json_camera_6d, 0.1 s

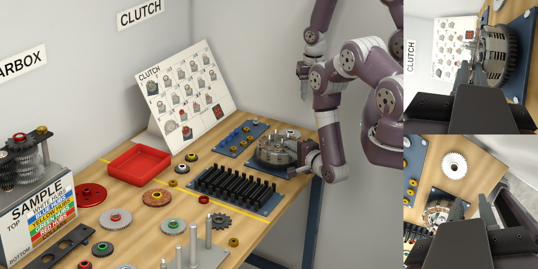R 368 -132 1924, 0 87 50, 99 -7 11, 30. L 280 38 1799, -46 -30 83, 7 92 38, 13. Base. Camera 1019, 0 -87 -50
{"right": {"position": [0.368, -0.132, 1.924], "rotation": [-0.132, -0.495, 0.859, 0.991, -0.070, 0.112], "gripper": 0.030}, "left": {"position": [0.280, 0.038, 1.799], "rotation": [0.885, -0.234, 0.403, 0.073, 0.923, 0.377], "gripper": 0.013}, "base": [0.000, 0.000, 0.000]}

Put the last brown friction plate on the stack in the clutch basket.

{"right": {"position": [0.368, -0.132, 1.924], "rotation": [-0.132, -0.496, 0.858, 0.991, -0.070, 0.112], "gripper": 0.030}, "left": {"position": [0.280, 0.038, 1.800], "rotation": [0.885, -0.235, 0.403, 0.073, 0.923, 0.379], "gripper": 0.018}, "base": [0.000, 0.000, 0.000]}
